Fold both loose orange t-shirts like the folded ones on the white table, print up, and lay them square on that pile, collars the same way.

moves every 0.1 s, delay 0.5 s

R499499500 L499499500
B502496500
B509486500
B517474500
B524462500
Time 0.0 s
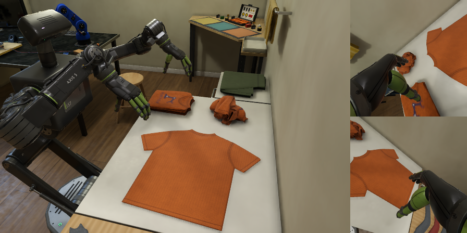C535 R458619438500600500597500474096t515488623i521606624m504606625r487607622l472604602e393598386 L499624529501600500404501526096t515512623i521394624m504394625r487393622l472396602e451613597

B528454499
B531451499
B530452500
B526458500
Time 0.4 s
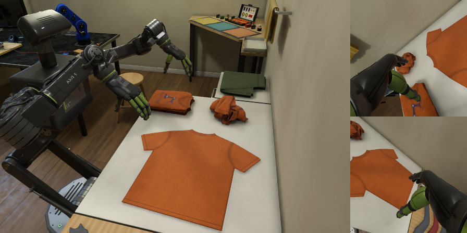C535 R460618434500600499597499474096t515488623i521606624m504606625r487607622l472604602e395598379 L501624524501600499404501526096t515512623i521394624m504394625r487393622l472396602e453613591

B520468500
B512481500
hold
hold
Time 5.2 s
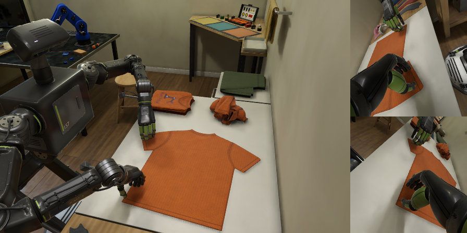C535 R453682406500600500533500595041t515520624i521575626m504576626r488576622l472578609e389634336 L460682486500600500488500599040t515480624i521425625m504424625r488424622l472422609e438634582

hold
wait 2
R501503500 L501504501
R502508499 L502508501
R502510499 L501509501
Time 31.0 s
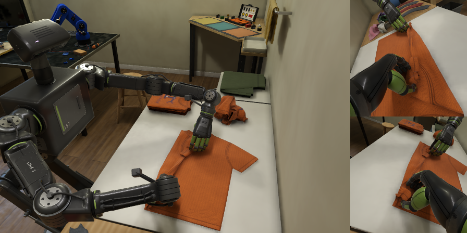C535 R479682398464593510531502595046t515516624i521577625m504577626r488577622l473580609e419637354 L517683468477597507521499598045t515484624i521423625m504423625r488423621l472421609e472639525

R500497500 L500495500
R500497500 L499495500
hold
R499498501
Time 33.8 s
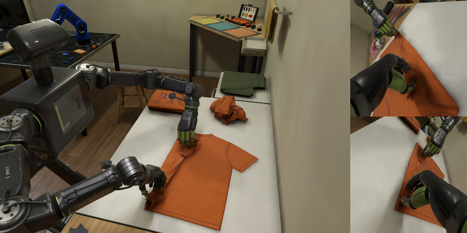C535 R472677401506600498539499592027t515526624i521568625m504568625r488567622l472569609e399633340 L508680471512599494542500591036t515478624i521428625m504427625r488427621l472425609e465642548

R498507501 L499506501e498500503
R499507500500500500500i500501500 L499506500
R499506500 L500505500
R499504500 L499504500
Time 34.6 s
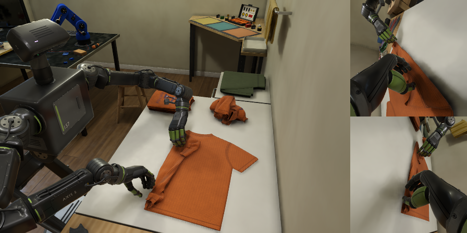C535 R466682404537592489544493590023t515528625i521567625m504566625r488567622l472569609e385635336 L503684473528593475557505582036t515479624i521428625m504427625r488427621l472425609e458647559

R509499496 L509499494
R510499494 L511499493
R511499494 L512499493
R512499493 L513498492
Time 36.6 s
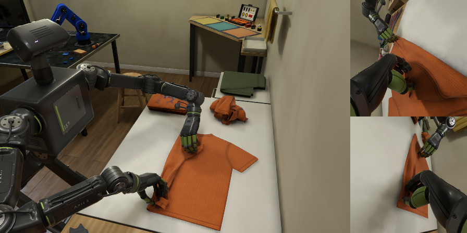C535 R478684398537592489544493590024t515528625i521567625m504566625r488567622l472569609e391636337 L516686465528593475557505582036t515479624i521428625m504427625r488427621l472425609e465648545

R516500491 L512499493
R516500491 L513498492
R515501492 L513499492
R514501492 L513499492
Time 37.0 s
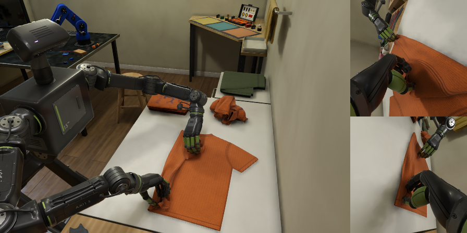C535 R481683396537592489544493590024t515528625i521567625m504566625r488567622l472569609e391636337 L519686463528593475557505582036t515479624i521428625m504427625r488427621l472425609e466647542

R513501493 L513499492
R512499493 L512498493
R510495495 L511495494
R508491496 L510490495
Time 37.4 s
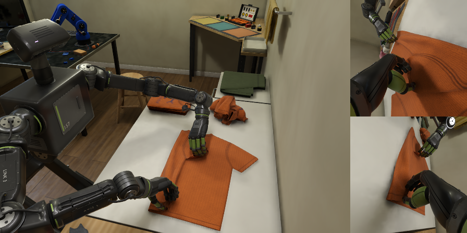C535 R488684392537592489544493590024t515528625i521567625m504566625r488567622l472569609e395636339 L525686460528593475557505582036t515479624i521428625m504427625r488427621l472425609e468646535

R506488497 L507487496
R504488498 L505487497
R502489500 L503489498
R501492500 L502492499
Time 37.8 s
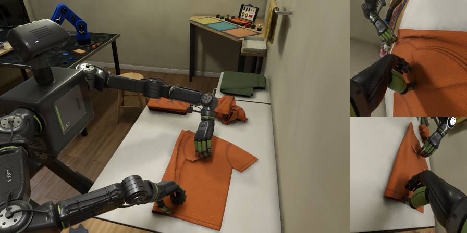C535 R494684389537592490543493590024t515528625i521567625m504566625r488567622l472569609e399637341 L531686456528593475557505582036t515479624i521428625m504427625r488427621l472425609e471644526

hold
hold
hold
hold
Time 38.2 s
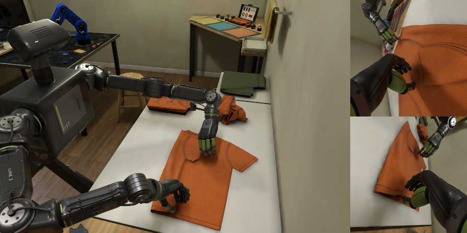C535 R496680387537592490543493590024t515528625i521567625m504566625r488567622l472569609e401636342 L534681454528593475557505582036t515479624i521428625m504427625r488427621l472425609e472640520

hold
R499499502
hold
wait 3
B501500500
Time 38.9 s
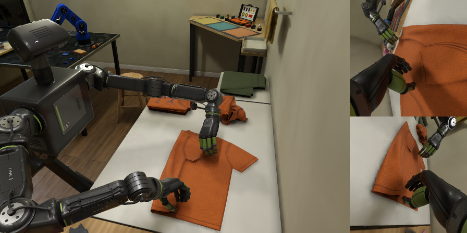C535 R497679387537592489543493590024t515528625i521567625m504566625r488567622l472569609e401636342 L535680454528593475557505582036t515479624i521428625m504427625r488427621l472425609e473639519

B502500500
B504499500
B505499500
B506499500
B506499500
B507499500
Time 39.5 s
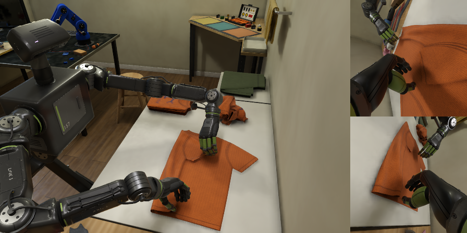C535 R497679387537592489543493590024t515528625i521567625m504566625r488567622l472569609e401636342 L535680454528593475557505582036t515479624i521428625m504427625r488427621l472425609e473639519

B508499500
B509498500
B510498500
B510498500
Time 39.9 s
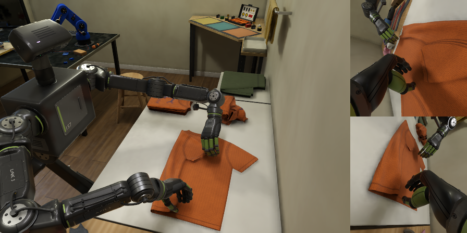C535 R499679386537592489543493590024t515528625i521567625m504566625r488567622l472569609e403636341 L537680453528593475557505582036t515479624i521428625m504427625r488427621l472425609e474639518

B510498500
B511498500
B511499500
B511499500
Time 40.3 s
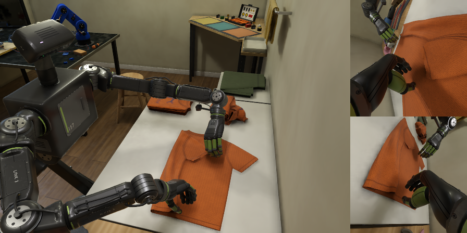C535 R503679385537592489543493590024t515528625i521567625m504566625r488567622l472569609e407636339 L541680451528593475557505582036t515479624i521428625m504427625r488427621l472425609e478639516

B510498500
B510498500
B509498500
B509499500
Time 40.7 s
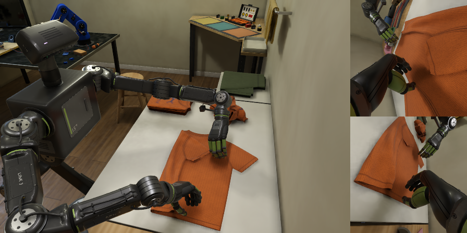C535 R506679383537592489543493590024t515528625i521567625m504566625r488567622l472569609e410636337 L544680449528593475557505582036t515479624i521428625m504427625r488427621l472425609e482639515

B508499500
B507499500
B506499500
B506499500
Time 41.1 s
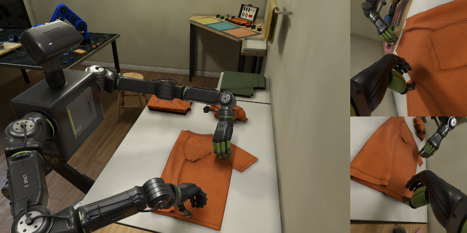C535 R510679381537592490543493590024t515528625i521567625m504566625r488567622l472569609e415636336 L548680448528593475557505582036t515479624i521428625m504427625r488427621l472425609e486639513

B505499500
B503499500
B502500500
hold
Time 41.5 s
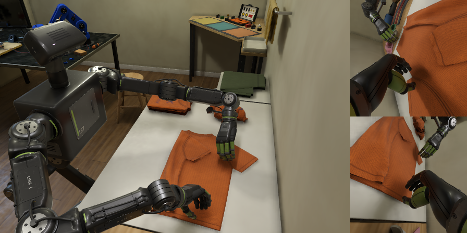C535 R514679380537592489543493590024t515528625i521567625m504566625r488567622l472569609e418636334 L552680446528593475557505582036t515479624i521428625m504427625r488427621l472425609e489639511

hold
hold
hold
hold
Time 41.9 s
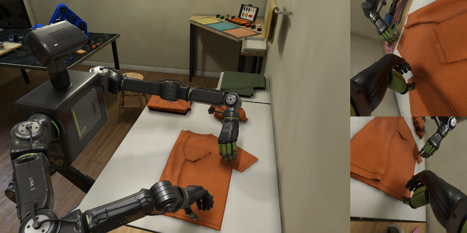C535 R515679379537592490543493590024t515528625i521567625m504566625r488567622l472569609e420636333 L553680445528593475557505582036t515479624i521428625m504427625r488427621l472425609e491639511

hold
hold
hold
hold
hold
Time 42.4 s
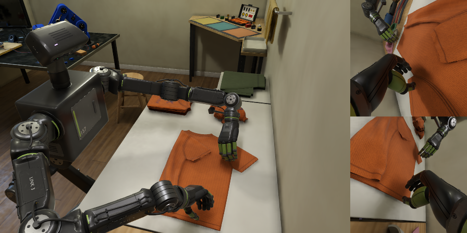C535 R515679379537592489543493590024t515528625i521567625m504566625r488567622l472569609e420636333 L553680445528593475557505582036t515479624i521428625m504427625r488427621l472425609e491639511

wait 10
R500498501501502500500t500499500 L499498501500498501500
R501497501502505501500t500498500i500501500m500501500r500501500l500501500 L500496501500496502500
R503496501502508502500 L502495501501493502500
R505495501503510502500t500498500i500502500m500502500r500502500l500502500 L503494501501490503500i500499500
R506494500504513503500 L503494501501488504500
R506494500505514504500t500498500i500502500m500502500r500502500l500502500 L505494502501487505500
R506495500505515503500 L505494502501486505500
R506496500505515503500t500498500i500502500m500502500r500502500l500502500 L506495501501486505500r500499500
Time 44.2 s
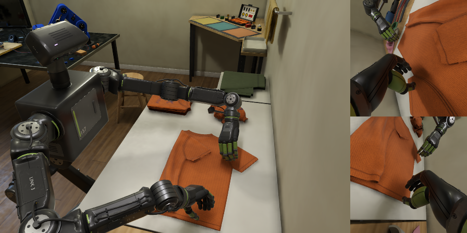C535 R516678379535593490548492587025t515527625i521567625m504567625r488568622l472570609e420636333 L553679446527593477553506585036t515479624i521428625m504427625r488427621l472425609e491639511

R505496501505515503500 L506496502501486505500
R505497500505515504500t500498500i500502500m500502500r500502500l500502500 L506496501501486505500
R506497500505515504500t500498500m500502500 L506497502501486504500
R506497500505515503500t500497500i500502500m500502500r500502500l500502500e508496504 L507497501501486504500t500501500m500499500l500499500
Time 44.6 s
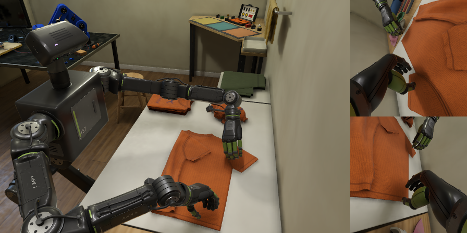C535 R518677379528595490564489576029t515525625i521569625m504569625r488570622l472572609e422635334 L556677446525595483536507593037t515479624i521427625m504427625r488427621l472425609e491638512

R505498500505515503500m500502500 L507498502501486505500
R505498500505515503500l500502500 L507498501501486505500
R505498500504515503500i500501500 L507498502501486505500
R505498500503515503500 L508499502501486504500
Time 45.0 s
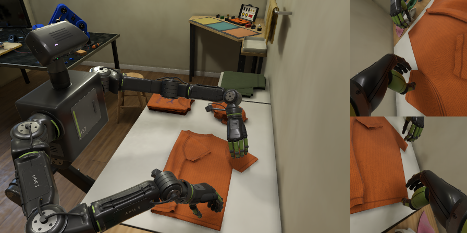C535 R521676378521597492580488559033t515523625i521571625m504571625r488572622l472574609e424634335 L558676447520597489515507599037t515479624i521427625m504427625r488426621l472425609e491637512

R505500500502516504500 L508500502502486504500
R505501500502516504500 L508501501502486504500
R505502501502516504500 L509502501501486503500
R505503500501516504500 L509504502501486503500
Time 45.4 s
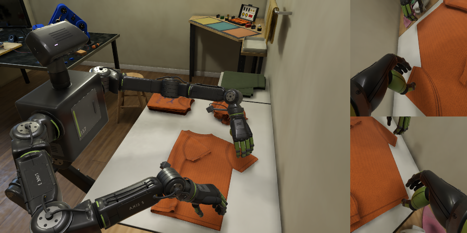C535 R523676378514599496593489536037t515521625i521573625m504573625r488573622l472576609e427633337 L562676447514599495491506599038t515480624i521427625m504426625r488426621l472424609e492635511

R505504500501515504500 L509505502501486504500
R504505500501515503500e511498509 L510505502501486504500
R504505500502516503500 L510506502501485503500
R504505500502516504500 L511506502501486503500
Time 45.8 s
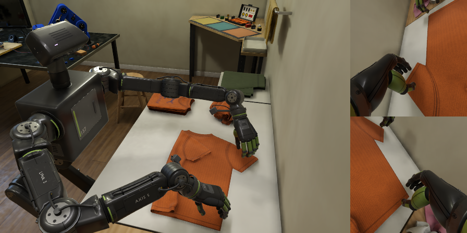C535 R525676378508600497599493516038t515521625i521573625m504573625r488573622l472576609e430633339 L566676448509600500473503596038t515480624i521427625m504426625r488426621l472424609e492634508

R503505500501513504500 L509507502501488503500e495485455
R503505500501511503500 L504504500501492502500e494485462
R502503500500507501500 L498503500e497493483
R500500501
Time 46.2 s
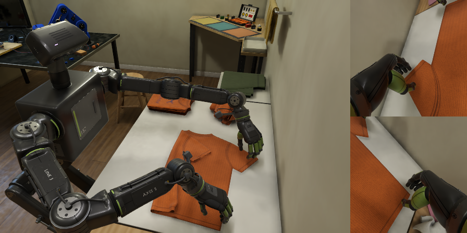C535 R528679378501600498600499492038t515521625i521573625m504573625r488573622l472576609e435633343 L570679449503600502453499588038t515480624i521427625m504426625r488426621l472424609e492632503

hold
R499498501500500500500
hold
hold
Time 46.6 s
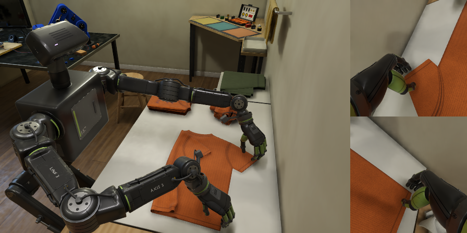C535 R529681378496600501596504474038t515521625i521573625m504573625r488573622l472576609e439633347 L574682449498600503440496580038t515480624i521427625m504426625r488426621l472424609e490627489

R500500500 L498498500500498499500e503514515
R500501500 L495500498500495499500e505526531
R501503501 L493503498500492499500
R501504501 L491505496500492499500
R501505500 L494503496500492498500
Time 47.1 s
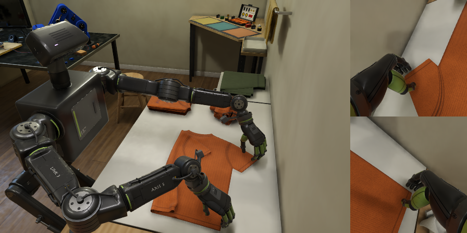C535 R529681378496600501596504473038t515521625i521573625m504573625r488573622l472576609e440633347 L574682449499600504440496580038t515480624i521427625m504426625r488426621l472424609e490627488

R500506500 L496505497500493498500
R499506500 L498505499
R499504500 L499505500
R499503500 L499504501
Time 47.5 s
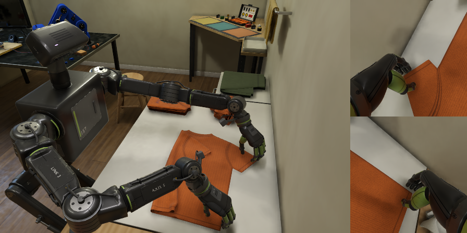C535 R530683378496600501596504473038t515521625i521573625m504573625r488573622l472576609e440634348 L573683447500600504433497574038t515480624i521427625m504426625r488426621l472424609e491636500

R499502501 L498503500
hold
R499500501
hold
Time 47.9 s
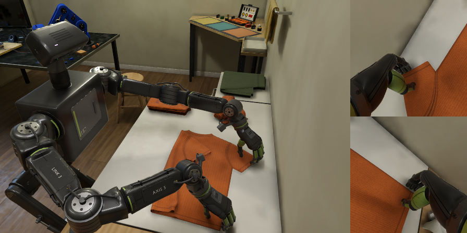C535 R530686377496600501596504473038t515521625i521573625m504573625r488573622l472576609e440635348 L572685447502600504428498570038t515480624i521427625m504426625r488426621l472424609e491639503

hold
L501499499501496501500
L503499498501493502500
L501500498501494501500
L499502500
L499502501
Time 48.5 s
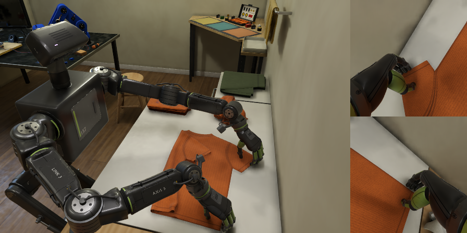C535 R530686377496600501596504473038t515520625i521573625m504573625r488573622l472576609e440636348 L572687446502600504428498570038t515480624i521427625m504426625r488426621l472424609e491640502

Ri500500501 L499502501
hold
Li500499500
hold
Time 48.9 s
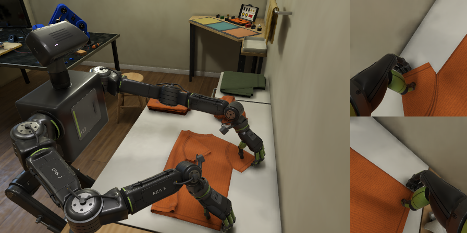C535 R530686377496600501596504473038t515520625i521573625m504573625r488573622l472576609e440636348 L573687446500600505424496564038t515480624i521427625m504426625r488426621l472424609e491638499

hold
R499501500499500497500 L498502502499500499500i500498501
R498502501498500494500t500501500i500498500r500497500l500496500 L497502502497500497500r500504500l500504500
R497502501t501506499i500496499m500499500r500493500l500493500 Lt501492499i500502500m500502500r500505500l500506500
R496502501t501511498i500493498m500498499l500493500 L497502503t501485497i500507498m500504499r500505500
Rt502516497i500491498m500496499 L497502502t502480496i500511498m500506499
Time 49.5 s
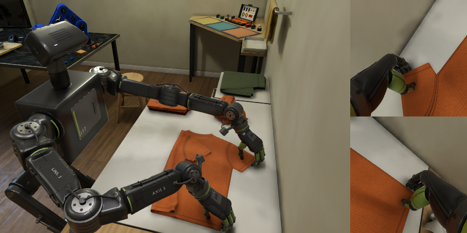C535 R530686377496600501596504473038t515520625i521573626m504573625r488573622l472576609e440636348 L573687446500600505424497564038t515480624i521428625m504426625r488426621l472424609e490638498

R497502500t500503500i500498500m500496500 L497502502t502483496r500502500l501502500
R497501501t500499501i500500501 L497501502t501489497i500506499m500505499r500503500l501503500
R496500501t500498502i500499501m500497501r500497500l500497500 L496500503t500493498i499506499m500505499r500505500l500505500
R496501501m500496501 L496500503m500505500r500505500l500505500
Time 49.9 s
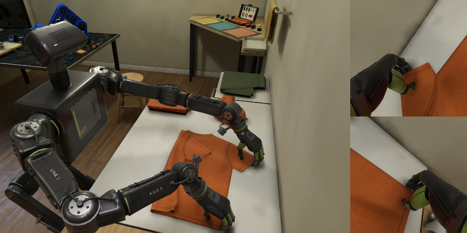C535 R530686378502600499596498473034t514522624i521570625m504573625r488569622l472571609e438637347 L573687446503600502423501564034t515477624i521428625m504427625r488430621l472428609e490641503

R496501501t500500501i500496500m500495500r500496500l500496500 L497500503t500497500i500504500
R495501501t500500501m500495500 L497500503t500496499i500504499m500503500r500503500l500503500
Rt500501500m500498499r500495500l501495500 L496500503i500505499m500503500r500503500l500503500
R496501501t501508498i500494499m500497499 L496500503t500495499i500506499m500503500r500503500l500503500
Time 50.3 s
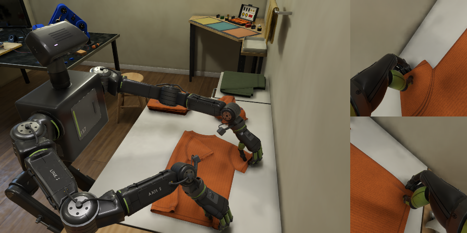C535 R529687378502600499596498473021t515531623i521565625m504569625r488566622l472568609e438637346 L572688446503600502423501564009t517459620i521437624m504433624r488433621l473431609e490642504

R496501501t501515495i499490497m500495498r500496500l500496500 L496500503m500503500r500503500
R496501501t501515495 Lt500494498i500506498l500502500
Ri500493498m500495499r500498500l500498500 Lt500493498i500508498m501503499r500503500l500503500
R498500500t501511496r500498500l500498500 Lm501503499
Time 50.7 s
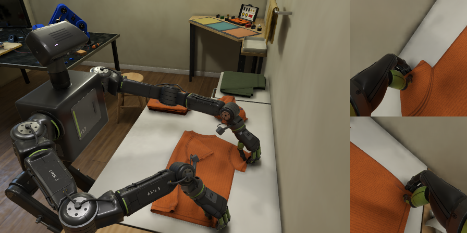C535 R528686378502600499596498473014t515535623i521562625m504564625r488562622l472564609e437637346 L571688447503600502423501564002t517456620i521441624m504438624r488438621l472436609e490642506

Ri500492498
Rt501511495i499492497m500495498r500498500l500498500 L498501501t501492497i499509497m500503499r500502500l500502500
Rt501512495i499491497
R499501500500500500500m500495498r500498500l500498500 Lt500491497
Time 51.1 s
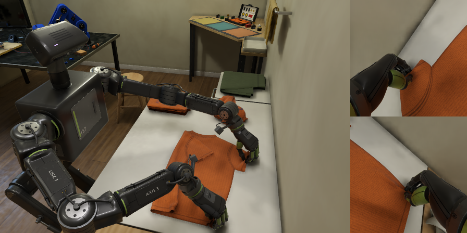C535 R527687379502600499596498473002t516542622i520557624m504561624r488558622l472560609e437637345 L570688448503600502423501564000t516456620i521441624m504441624r488442621l472439609e490643508

Lm500503500
Lr500501500
R498500500 L499500501t501491496i500510497l500501500
R498499500 Li500511497m500504499r500501500
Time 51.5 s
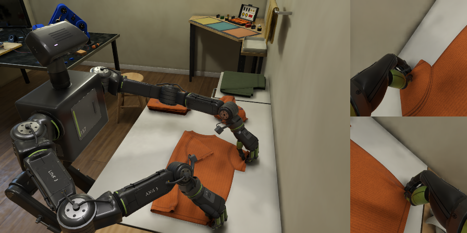C535 R527687379502600499596498473002t516542622i521557625m504560625r488556622l472558609e436637345 L570688448503600502423501564000t517455621i521441625m505442624r488444621l472442609e490643508

R499498500 L499499501t501490496r500501500l500501500
R499497500m501495499 Ll500501500
Ri500491497 Li499511496m500504498r500501500l500501500
Rt501513495 L498497501t501489495r500501500l500502500
R499495500m500495498 L498493501
R499492500i499490497r500499500l500499500 L497488501r500501500
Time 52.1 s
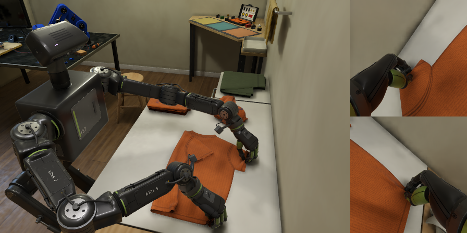C535 R527687379502600499596498473001t516542622i520557625m504560625r488554622l472556609e436637345 L570688448503600502423501564000t516455621i521442625m504444625r488446621l472444609e490643508

R498490501t501514495m500494498 L496484501
R497491501 L494483502
R497491501i500490496r500499500 L492481503499496500500
R497492501t501515494i500489496m500494498l500499500 L489480505499492501500
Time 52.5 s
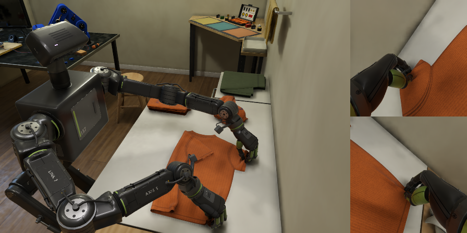C535 R527686378502600499596498473001t516542622i521557625m504559625r488554622l472556609e436637345 L570687448503600503423500564000t516456622i521442625m504444624r488447621l472446609e490643509

R496493502r500499500 L486481507499491502500
R495494501500500501500 L484482507499491502500
R496495501t501516494r500499500 L486485506499493501500
R497496501m501494497 L489489505499495501500
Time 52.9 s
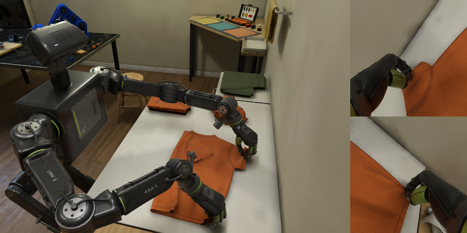C535 R526683379502600499596498473001t516542623i520557626m504559625r488553622l472555609e436636344 L568681449503600502423501564000t516456621i521442625m504444624r488448621l472446609e490642511

Rl501499500 L494494503
Ri499488495m500493497
Rm500493497
hold
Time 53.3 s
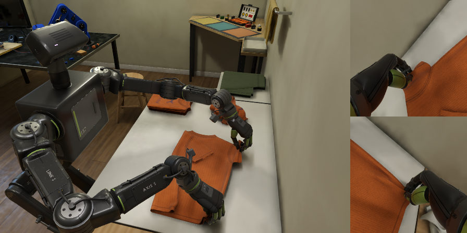C535 R525680379501600499596499473001t516542623i521556626m504558626r488552622l472554609e436635344 L563674451501600501415500553000t516455621i521442625m504444624r488448621l472446609e490641518

hold
Rr500499500
hold
hold
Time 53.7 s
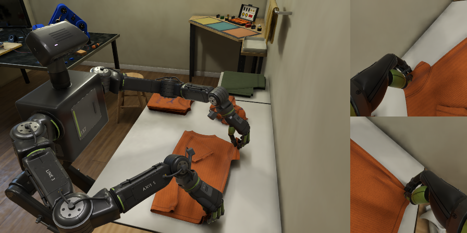C535 R524680379501600499596499473000t516542623i521557626m504558626r488551622l473553609e436634344 L561672452500600500414500550000t516455621i521442625m504444624r488448621l472446609e490640520

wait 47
R497498501 L495497502500498500500
R495497502500501500500 L491494503500497500500
R492496503501502500500e500496499 L487492504500496500500
R491496504501503500500 L484491505500494500500
R489496504500503500500 L480491507501493500500
